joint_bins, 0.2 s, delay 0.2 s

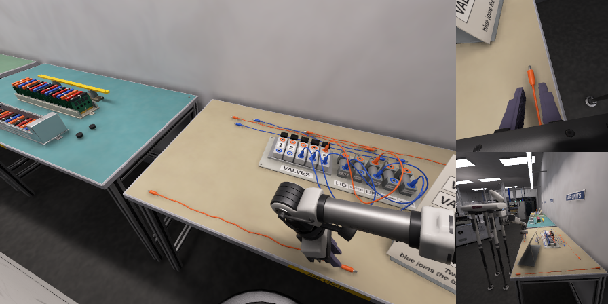R joints 64 107 -111 143 -106 105 167, 532 -141 45, 1 -67 -74, -100 -2 0, 21. Torso joints 657. Base. Camera 246 32 593, 67 29 -69, 39 -92 0

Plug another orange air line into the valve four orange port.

132 125 117 125 115 122 124 49 128 128 128 128
